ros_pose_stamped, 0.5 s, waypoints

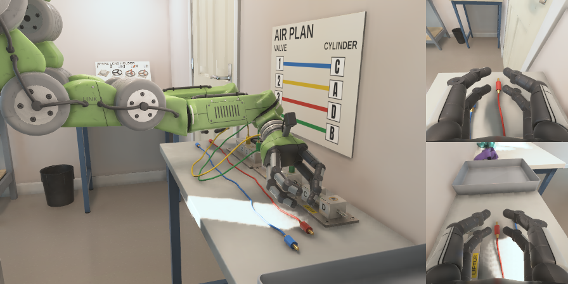R 584 -297 68, -5 -86 -50, -100 6 0, 21, tips 18 -18 147, 18 18 147, -18 18 146, -18 -18 147. L 594 353 69, 5 86 -50, 100 -5 0, 20, tips 18 18 147, 18 -18 147, -18 -18 146, -18 19 147. Base. Camera 253 -830 321, 27 93 -24, 96 -28 -1
right_pose: {position: {x: 0.5840, y: -0.2971, z: 0.0683}, orientation: {x: 0.596, y: -0.630, z: 0.343, w: 0.362}}
right_gripper: {position: 0.0206}
right_thumb: {thumb_x: 0.0184, thumb_y: -0.0182, thumb_z: 0.1466}
right_index: {index_x: 0.0184, index_y: 0.0184, index_z: 0.1466}
right_middle: {middle_x: -0.0184, middle_y: 0.0181, middle_z: 0.1464}
right_ring: {ring_x: -0.0184, ring_y: -0.0181, ring_z: 0.1467}
left_pose: {position: {x: 0.5935, y: 0.3532, z: 0.0691}, orientation: {x: -0.629, y: -0.595, z: -0.362, w: 0.344}}
left_gripper: {position: 0.0197}
left_thumb: {thumb_x: 0.0184, thumb_y: 0.0179, thumb_z: 0.1466}
left_index: {index_x: 0.0184, index_y: -0.0178, index_z: 0.1465}
left_middle: {middle_x: -0.0184, middle_y: -0.0183, middle_z: 0.1463}
left_ring: {ring_x: -0.0184, ring_y: 0.0185, ring_z: 0.1466}
base: {forward: 0.0000, left: 0.0000, turn_left: 0.000}

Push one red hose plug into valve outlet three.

right_pose: {position: {x: 0.5843, y: -0.2986, z: 0.0357}, orientation: {x: 0.605, y: -0.620, z: 0.347, w: 0.359}}
right_gripper: {position: 0.0204}
right_thumb: {thumb_x: 0.0184, thumb_y: -0.0184, thumb_z: 0.1466}
right_index: {index_x: 0.0184, index_y: 0.0183, index_z: 0.1466}
right_middle: {middle_x: -0.0184, middle_y: 0.0178, middle_z: 0.1463}
right_ring: {ring_x: -0.0184, ring_y: -0.0188, ring_z: 0.1469}
left_pose: {position: {x: 0.6000, y: 0.3603, z: 0.0366}, orientation: {x: -0.621, y: -0.604, z: -0.358, w: 0.348}}
left_gripper: {position: 0.0200}
left_thumb: {thumb_x: 0.0184, thumb_y: 0.0178, thumb_z: 0.1466}
left_index: {index_x: 0.0184, index_y: -0.0178, index_z: 0.1466}
left_middle: {middle_x: -0.0184, middle_y: -0.0189, middle_z: 0.1464}
left_ring: {ring_x: -0.0184, ring_y: 0.0184, ring_z: 0.1467}
base: {forward: 0.0000, left: 0.0002, turn_left: 0.000}
